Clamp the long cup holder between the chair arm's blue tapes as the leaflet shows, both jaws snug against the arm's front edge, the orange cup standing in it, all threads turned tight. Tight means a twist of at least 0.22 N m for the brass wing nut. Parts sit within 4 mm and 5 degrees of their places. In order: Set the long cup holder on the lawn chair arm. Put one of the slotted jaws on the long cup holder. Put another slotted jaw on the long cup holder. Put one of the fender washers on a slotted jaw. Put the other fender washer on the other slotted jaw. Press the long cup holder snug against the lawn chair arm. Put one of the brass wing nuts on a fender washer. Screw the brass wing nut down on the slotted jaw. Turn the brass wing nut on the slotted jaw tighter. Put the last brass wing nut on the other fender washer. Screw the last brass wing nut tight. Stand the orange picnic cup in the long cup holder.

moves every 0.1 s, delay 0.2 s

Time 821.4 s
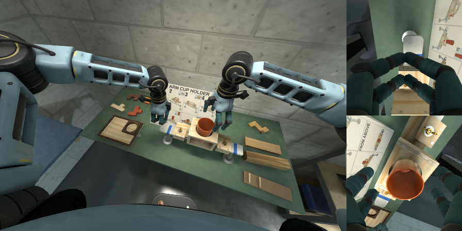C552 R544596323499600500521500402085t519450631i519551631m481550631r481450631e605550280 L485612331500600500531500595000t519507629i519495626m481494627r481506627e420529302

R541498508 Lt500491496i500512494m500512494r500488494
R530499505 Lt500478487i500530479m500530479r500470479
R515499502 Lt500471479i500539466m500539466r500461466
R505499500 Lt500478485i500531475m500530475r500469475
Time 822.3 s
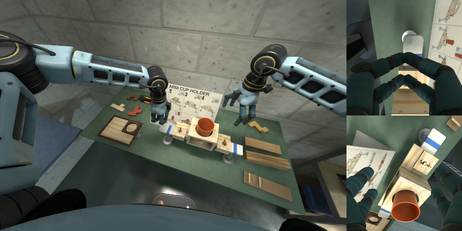C552 R563594328500600500521500402085t519450631i519551631m481550631r481450631e614550271 L485612331500600500531500595000t519506628i519496626m481495627r481506626e419529302

hold
Lt500499500i500501500m500502500r500498500
Lt500485492i500521487m500522487r500478487
Lt500474482i500536471m500537471r500463471
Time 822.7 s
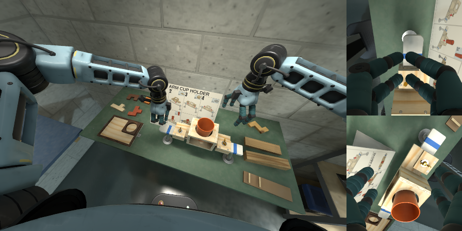C552 R563594328500600500521500402085t519450631i519551631m481550631r481450631e613550271 L485612331500600500531500595002t519509630i519491628m481490629r481510629e419529302

Lt500475482i500534470m500535470r500465470
R500499499 Lt500482488i500526480m500527479r500473479
Lt500488493i500518488m500519487r500481487
Lt500494497i500510494m500511493r500489493
Lt500500501i500501499m500502499r500498499
Lt500505502i500494503m500494502r500506502
Lt500504502
hold
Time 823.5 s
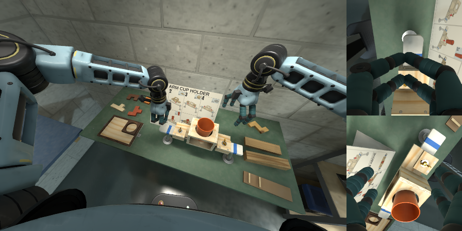C552 R563594328500600500521500402085t519450631i519551631m481550631r481450631e613550271 L485612331500600500531500595000t519507629i519494626m481494627r481506627e419529302

Lt500489495i500515492m500515492r500485492
Lt500476485i500532477m500532477r500468477
Lt500471479i500538467m500538467r500462467
Lt500479486i500529478m500529478r500471478
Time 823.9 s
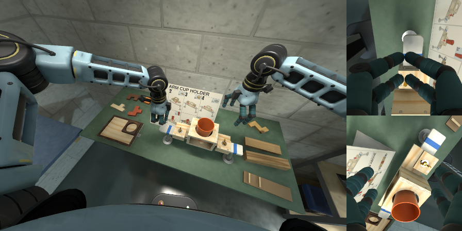C552 R563594328500600500521500402085t519450631i519551631m481550631r481450631e613550271 L485612331500600500531500595000t519506628i519495626m481494627r481506627e419529302

Lt500485491i500521485m500522485r500478485
Lt500491495i500513492m500513492r500486492
Lt500497499i500505498m500505498r500495498
Lt500503502i500495502m500495502r500505502
Lt500504503i500494503m500494503r500506503
Lm500495502
Lt500495498i500506498m500506498r500494498
Lt500481489i500525484m500526484r500474484
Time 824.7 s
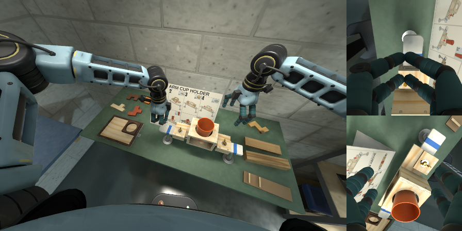C552 R563594328500600500521500402085t519450631i519551631m481550631r481450631e613550271 L485612331500600500531500595000t519508629i519492627m481492628r481508628e419529302

Lt500471479i500538468m500538468r500462468
Lt500476482i500533472m500533472r500467472
Lt500482488i500526481m500526481r500475481
Lt500488493i500518488m500518488r500482488
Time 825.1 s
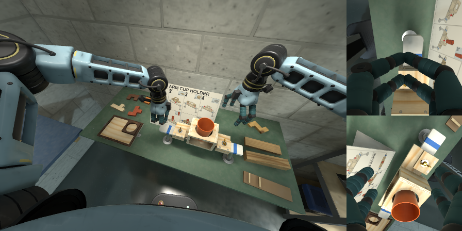C552 R563594328500600500521500402085t519450631i519551631m481550631r481450631e613550271 L485612331500600500531500595000t519506628i519495626m481495627r481505627e419529302

Lt500495497i500509495m500509495r500491495
Lt500501501i500501500m500500499r500501500
Lt500504503i500494503m500494503r500506503
Lt500504502
Lm500496502r500504502
Lt500489493i500516491m500516491r500484491
Lt500476484i500532476m500533476r500467476
Lt500471480i500538467m500538467r500462467
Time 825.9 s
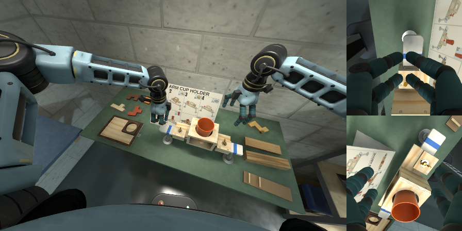C552 R563594328500600500521500402085t519450631i519551631m481550631r481450631e613550271 L485612331500600500531500595003t519510630i519490629m481490629r481510629e419529302

Lt500475482i500534470m500534470r500466470
Li500533470m500533470r500467470
Lt500477482i500532470m500532470r500468470
Li500531470m500531470
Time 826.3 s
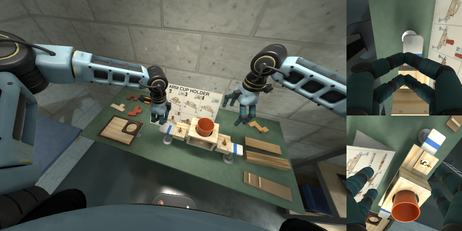C552 R563594328500600500521500402085t519450631i519551631m481550631r481450631e613550271 L485612331500600500531500595000t519505627i519496626m481496626r481505626e419529302

Lt500478483i500530471m500530471r500469471
Lt500479483i500529471r500470470
Li500529472m500529471r500470471
Lt500479484
